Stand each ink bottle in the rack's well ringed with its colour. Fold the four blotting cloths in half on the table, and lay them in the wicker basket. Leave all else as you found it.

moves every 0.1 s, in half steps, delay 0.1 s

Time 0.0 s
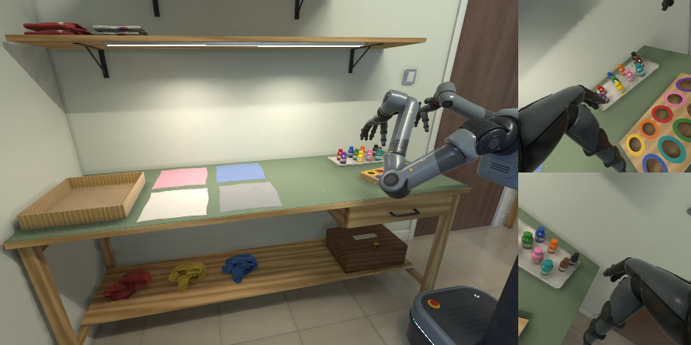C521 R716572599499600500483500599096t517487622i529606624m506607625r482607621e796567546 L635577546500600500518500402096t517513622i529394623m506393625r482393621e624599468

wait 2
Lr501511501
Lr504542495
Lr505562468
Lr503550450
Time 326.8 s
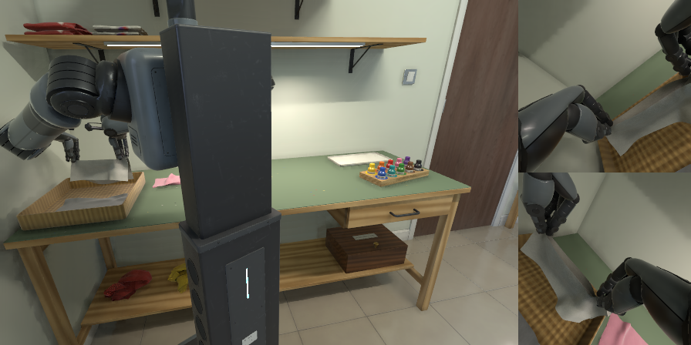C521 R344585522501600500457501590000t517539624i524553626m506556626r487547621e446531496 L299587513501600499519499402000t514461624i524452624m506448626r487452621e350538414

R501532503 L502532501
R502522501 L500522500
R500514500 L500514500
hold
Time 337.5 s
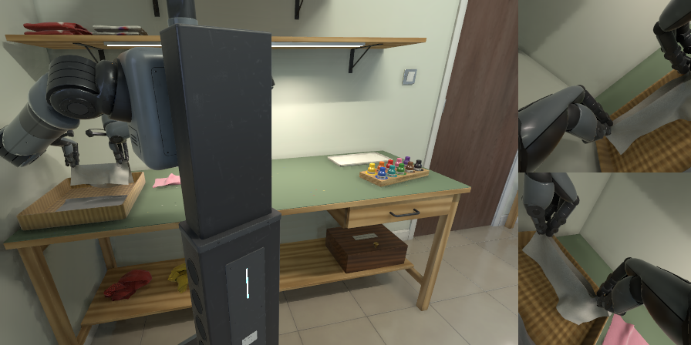C521 R344587522500600505455496589000t517539624i524553626m506556626r487547621e446525500 L299589513499600505519505402000t514461624i524452624m506448626r487452621e349540411

R492508549507500503500 L492510551507500503500
R493514547507500503500 L492514549507500503500
R495526537512500503500 L493526536512498503500
R496538520516500504500e489516480 L495536522516498504500
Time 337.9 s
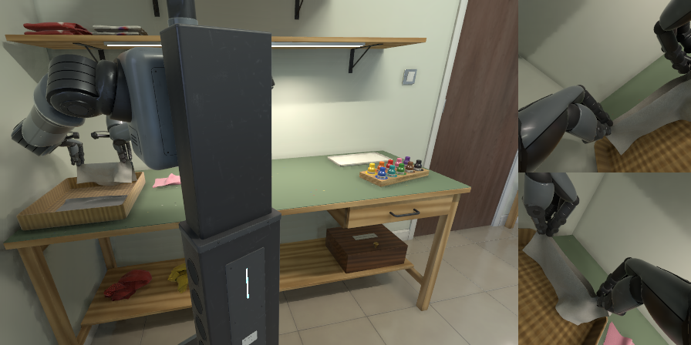C521 R342591533498599511455489589000t517539624i524553626m506556626r487547621e444527496 L297592523498599511519511402000t514461624i524452624m506448626r487452621e353537422

R499544497516500504500 L498544499516500504500
R502542479516500504500 L501542481516500504500
R509532465512500503500 L505532463512500503500
R509518452508500501500 L508518451508500501500
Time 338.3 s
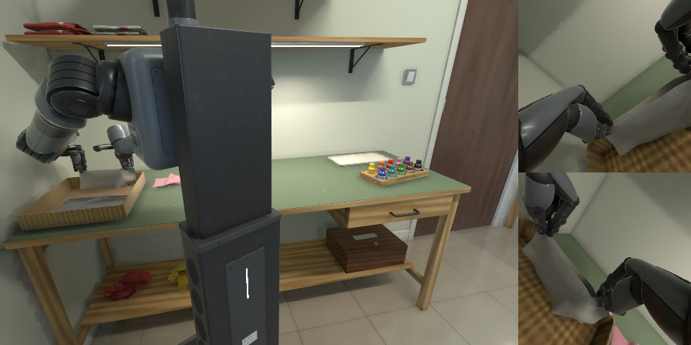C521 R342599530496598521455479587000t517539624i524553626m506556626r487547621e444531494 L298601520495598521519521404000t514461624i524452624m506448626r487452621e354545415

R510510450 L509508447506500500500
R509506447504500502500 L510506446
R509502447 L509502447502500501500
R509502447503500499500e502500501 L509502447502500501500
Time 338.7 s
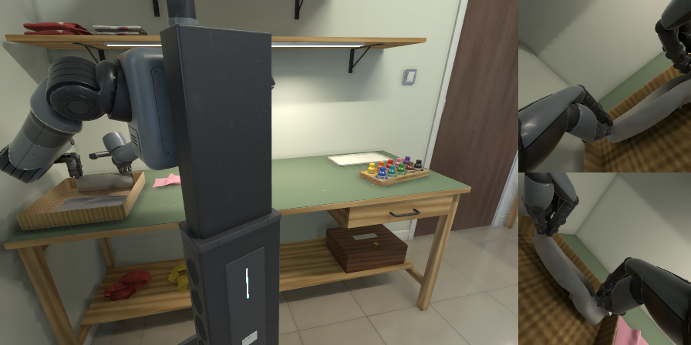C521 R344601518494597524456476586000t517539624i524553626m506556626r487547621e445533495 L300602509494597524519525405000t514461624i524452624m506448626r487452621e353551400

R509502447e499500497 L509502447
R510502446502500501500e499502497 L509502447503500499500
R509504447502500501500 L509504447
R508506449503500499500 L509504447503500499500e499502441
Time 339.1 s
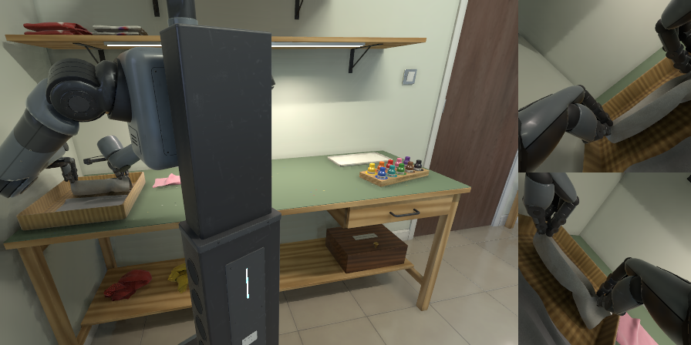C521 R346601507494596526456474586000t517539624i524553626m506556626r487547621e445534494 L302603498494596526519526405000t514461624i524452624m506448626r487452621e354554387

R508510449503500499500 L508510449504500500500
R508516449504500500500 L508518451504500502500
R509524454506500500500 L507524453506500502500
R508530456506500502500 L507530457506500500500
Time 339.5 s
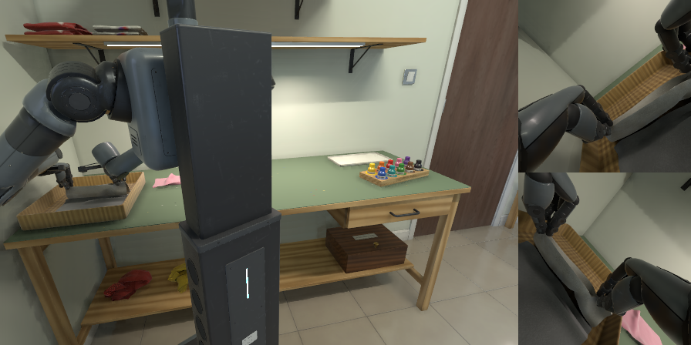C521 R348605497494595529456471585000t517539624i524553626m506556626r487547621e444537490 L304606487493595529518530406000t514461624i524452624m506448626r487452621e355555375

R507532462506500502500 L507532462506500500500
R508532466 L505532467
R506526474503500499500e494510478 L505528474503500499500
R503520482503500499500e493506482 L504522480503500499500
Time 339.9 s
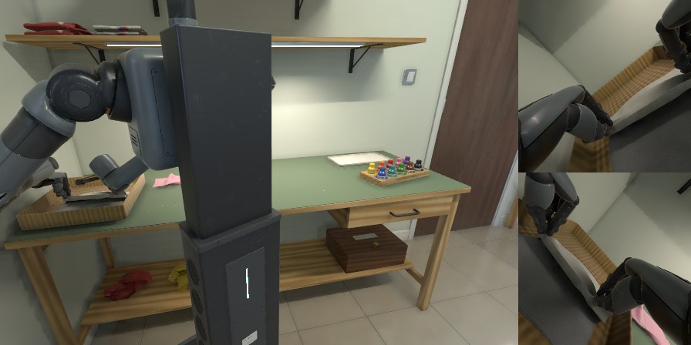C521 R350611490494594532456468584000t517539624i524553626m506556626r487547621e443541485 L305613480493594532518533407000t514461624i524452624m506448626r487452621e358556369

R502514486502500501500e497504488 L501514487
R503510493 L500510494
R502504496
L503502499
